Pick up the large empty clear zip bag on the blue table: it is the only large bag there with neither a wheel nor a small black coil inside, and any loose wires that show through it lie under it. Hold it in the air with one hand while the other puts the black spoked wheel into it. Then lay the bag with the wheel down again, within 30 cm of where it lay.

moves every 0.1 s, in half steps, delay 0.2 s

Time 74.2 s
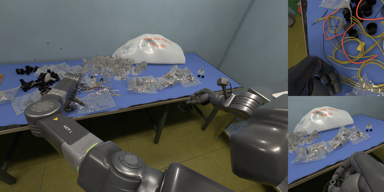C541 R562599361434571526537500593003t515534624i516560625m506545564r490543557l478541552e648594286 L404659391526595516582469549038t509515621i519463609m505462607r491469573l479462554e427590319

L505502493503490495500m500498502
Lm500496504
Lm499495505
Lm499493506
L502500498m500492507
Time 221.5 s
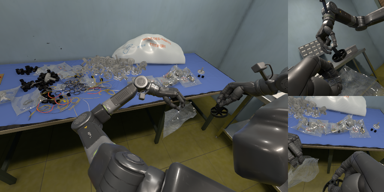C541 R589589351458591495507509599002t516535624i516560625m506545563r485572623l478541551e658573274 L553612360561573470425566508000t517454622i522444621m504442625r490463559l479462554e450619333

R463490511537514493500e496492503
R463492509537514493500e491496509
R463496507535514493500
R463498507535512493500
R464506503533512493500
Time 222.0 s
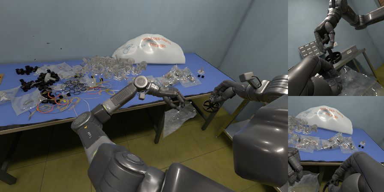C541 R581588355464590524517482597002t516535624i516560625m506545563r485572623l478541551e657570275 L553612360561573470425566508000t517454622i522444621m504442625r490463559l479462554e450619333

R467512499529512494500
R473516496526510496500
R477516495520508497500
R483512496514506498500
R489506496510504499500
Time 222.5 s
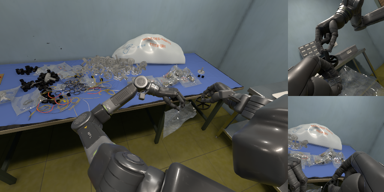C541 R573590356471583549524457587002t516535624i516560625m506545563r485572623l478541551e653574280 L553612360561573470425566508000t517454622i522444621m504442625r490463559l479462554e450619333

R495502497
R499500496502500500500
hold
hold
Rr503494499
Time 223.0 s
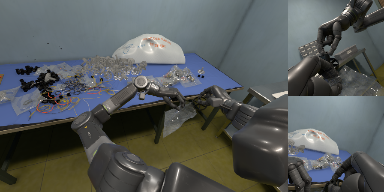C541 R571592356473580554526452584002t516535624i516560625m506545563r485572623l478541551e652575282 L553612360561573470425566508000t517454622i522444621m504442625r490463559l479462554e450619333

Rr502489497
Rr501489497
Rr501489496
Rr501489496
Rr501490495
Rr501490495
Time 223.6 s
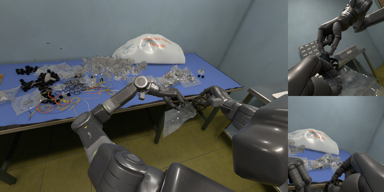C541 R571592356473580554526452584002t516535624i516560625m506545563r487557619l478541551e652575282 L553612360561573470425566508000t517454622i522444621m504442625r490463559l479462554e450619333

Rr501491494
Rr501491494
Rr502491493
hold
hold
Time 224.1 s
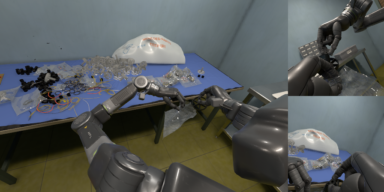C541 R571592356473580554526452584002t516535624i516560625m506545563r489541610l478541551e652575282 L553612360561573470425566508000t517454622i522444621m504442625r490463559l479462554e450619333

R498502498
R494504499498500500500
R488510500496500499500
R482514501494500499500
R478518501490500499500
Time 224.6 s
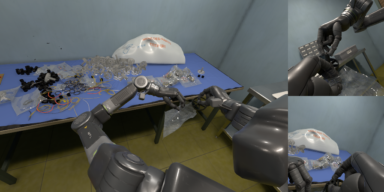C541 R570592356473580553526453584002t516535624i516560625m506545563r490536606l478541551e651575283 L553612360561573470425566508000t517454622i522444621m504442625r490463559l479462554e450619333

R478518501488500500500
R478516501490500499500
R480514501494502499500
R484512498
R490508497
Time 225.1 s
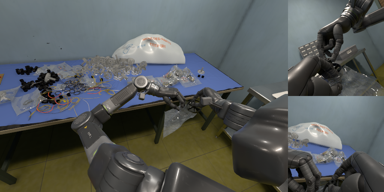C541 R565597357474585547525459588002t516535624i516560625m506545563r490536606l478541551e646575287 L553612360561573470425566508000t517454622i522444621m504442625r490463559l479462554e450619333

R495504497500502500500
hold
hold
hold
Rr501493492
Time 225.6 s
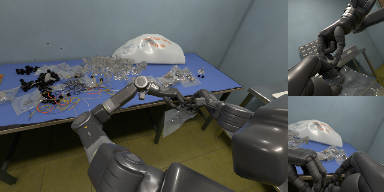C541 R563599357475585546527460588002t516535624i516560625m506545563r490536606l478541551e644575289 L553612360561573470425566508000t517454622i522444621m504442625r490463559l479462554e450619333

hold
Rr500493492
Rr500494492
Rr501494491
Rr501495492
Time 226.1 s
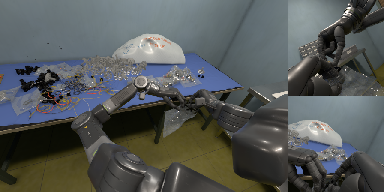C541 R563599357475585546527460588002t516535624i516560625m506545563r491526593l478541551e644575289 L553612360561573470425566508000t517454622i522444621m504442625r490463559l479462554e450619333

Rr501498494
hold
hold
R498500498
R495502497502502500500
R492504497502504502500
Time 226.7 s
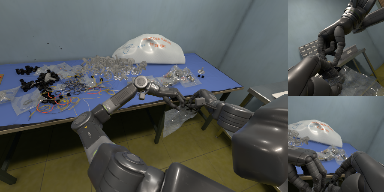C541 R563599357475585546527460588002t516535624i516560625m506545563r493523586l478541551e644575289 L553612360561573470425566508000t517454622i522444621m504442625r490463559l479462554e450619333

R492506497501506506500
R494506499497506510500
R498506498496508517500
R500504500495508521500
R502504500495508523500
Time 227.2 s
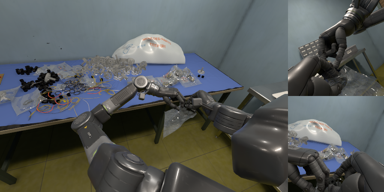C541 R561601357472584547533463587002t516535624i516560625m506545563r493523586l478541551e642578290 L553612360561573470425566508000t517454622i522444621m504442625r490463559l479462554e450619333

R502504500495508523500
R502502500495508521500
R500502498494506517500
R502500498497504510500
R502498498499502506500
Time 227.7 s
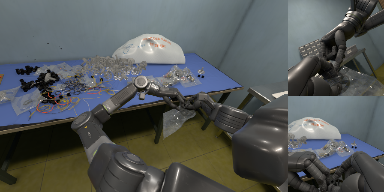C541 R561602358460580545544474586002t516535624i516560625m506545563r493523586l478541551e643583290 L553612360561573470425566508000t517454622i522444621m504442625r490463559l479462554e450619333

R502498498
hold
hold
hold
hold
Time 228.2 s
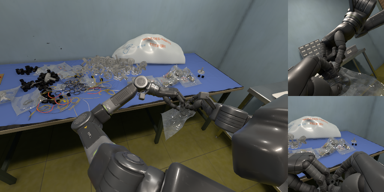C541 R561602358458579545546476585002t516535624i516560625m506545563r493523586l478541551e644584290 L553612360561573470425566508000t517454622i522444621m504442625r490463559l479462554e450619333

hold
L499498496499498496500
L499500496499498492500
L500500498498498486500
L500500498495498480500
L500500498495496477500
L499502496495496477500
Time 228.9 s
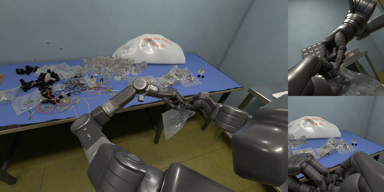C541 R561602358458579545546476585002t516535624i516560625m506545563r493523586l478541551e644584290 L553612360568567470431572505000t517454622i522444621m504442625r490463559l479462554e449623331

L499502496495496477500e500532476
R499498496500502502500 L500502498492496475500
R499500494503504504500 L500502498492496475500i498510496
R499502494503504506500 L499502496492496475500e520552471
R501502494503504508500 L499502496495496477500e528558468
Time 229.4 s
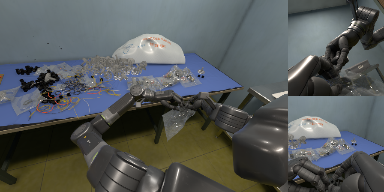C541 R560603357458578546548476585002t516535624i516560625m506545563r493523586l478541551e643584290 L553612360582548470449586498000t517455622i522444621m504442625r490463559l479462554e450632325

R501500494503504508500 L501502496495496479500i499510495
L502500498495496482500e527540476
R499500494 L502500498496498488500
R499500496500502502500 Le515518490
hold
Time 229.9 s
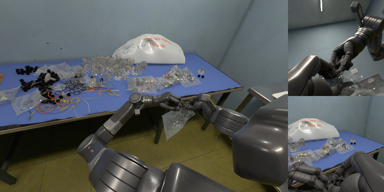C541 R560603357456576548550476583002t516535624i516560625m506545563r493523586l478541551e644586290 L553612360589534471462592493000t517455622i522445621m504442625r490463559l479462554e456642318

hold
hold
hold
hold
R502498498500496502500
R504500499499494504500
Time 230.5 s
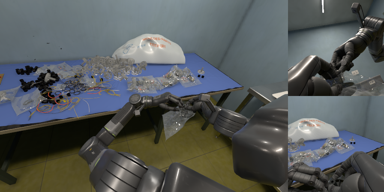C541 R560603357456576548551477583002t516535624i516560625m506545563r493523586l478541551e643587290 L553612360589534471463593493000t517455622i522445621m504442625r490463559l479462554e457643318

R508502501495490509500
R510504503494484511500
R510504503492482513500
R511506504492482515500
R511506504494482517500
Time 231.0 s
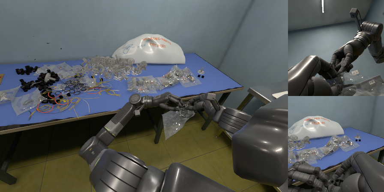C541 R561604358446574540544484588002t516535624i516560625m506545563r493523586l478541551e648589286 L553612360589534471463593493000t517455622i522445621m504442625r490463559l479462554e457643318

R511508504495482519500
R508508503495484519500
R508506503496484517500
R506506501498488512500
R506502501499492508500
